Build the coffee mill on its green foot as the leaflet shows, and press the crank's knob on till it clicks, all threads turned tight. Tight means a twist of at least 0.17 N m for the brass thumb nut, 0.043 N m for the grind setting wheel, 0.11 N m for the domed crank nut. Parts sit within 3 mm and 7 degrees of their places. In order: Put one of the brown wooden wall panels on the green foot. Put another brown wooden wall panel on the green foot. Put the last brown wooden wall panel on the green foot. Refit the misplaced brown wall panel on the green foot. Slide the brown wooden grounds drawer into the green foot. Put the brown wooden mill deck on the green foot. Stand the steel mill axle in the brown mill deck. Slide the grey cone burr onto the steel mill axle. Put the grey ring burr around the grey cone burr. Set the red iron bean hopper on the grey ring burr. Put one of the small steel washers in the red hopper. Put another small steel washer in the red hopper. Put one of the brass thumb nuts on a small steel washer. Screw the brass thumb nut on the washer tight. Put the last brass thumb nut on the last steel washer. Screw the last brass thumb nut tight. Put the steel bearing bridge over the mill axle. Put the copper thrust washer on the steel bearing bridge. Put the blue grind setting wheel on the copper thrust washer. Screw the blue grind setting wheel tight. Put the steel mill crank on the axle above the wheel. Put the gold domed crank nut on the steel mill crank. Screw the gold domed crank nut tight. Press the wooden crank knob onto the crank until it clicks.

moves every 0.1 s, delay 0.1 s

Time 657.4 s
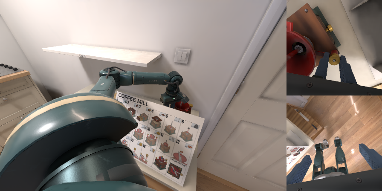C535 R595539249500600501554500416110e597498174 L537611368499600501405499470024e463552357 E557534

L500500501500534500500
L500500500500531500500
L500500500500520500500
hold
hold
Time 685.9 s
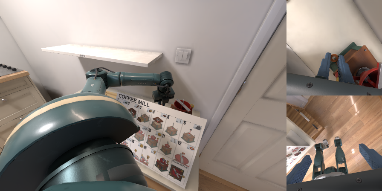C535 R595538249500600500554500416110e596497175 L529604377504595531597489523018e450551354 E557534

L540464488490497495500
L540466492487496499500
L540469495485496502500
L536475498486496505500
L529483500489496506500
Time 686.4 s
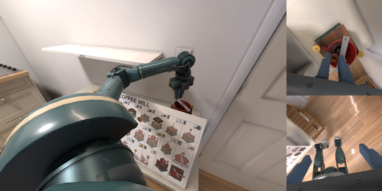C535 R595538249500600500554500416110e596497175 L550586372505599509594492532018e472552357 E557534

L518494501493497504500
L508503501497498502500
L502505501499499501500
hold
hold
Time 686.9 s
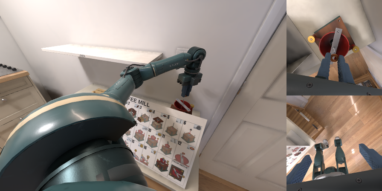C535 R595538249500600500554500416110e597497174 L557584372499600500593501536018e487550356 E557534

L500500500
L500502500
L500510500
L500518500
L500519500
L500517500
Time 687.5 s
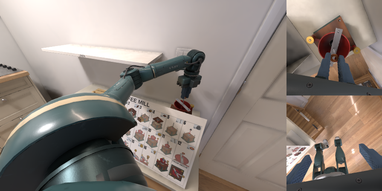C535 R595538249500600501554500416110e597497175 L557588372499600500593501536018e486552356 E557534

L500513500
L500510500
L500506500
hold
hold
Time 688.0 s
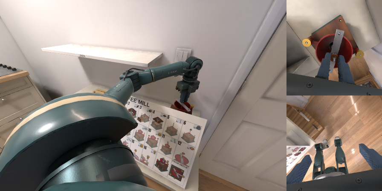C535 R595538249500600501554500416110e597497174 L557595372499600500593501536018e486554356 E557534

hold
L500501500
L500502500
L500506500
L500508500
L500506500
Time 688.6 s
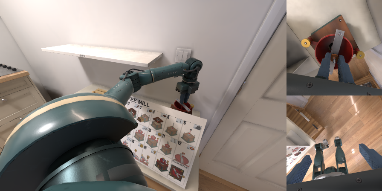C535 R595538249500600501554500416110e597497175 L557597373499600500593501536018e485555356 E557534

hold
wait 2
L500503500
L500505501500500500510
L500504501500500500506
hold
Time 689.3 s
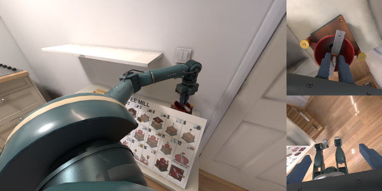C535 R595538249500600501554500416110e597497175 L557599373499600500593501536018e485556356 E557534

hold
hold
hold
L500490500
L500480500
L500476500501500500500
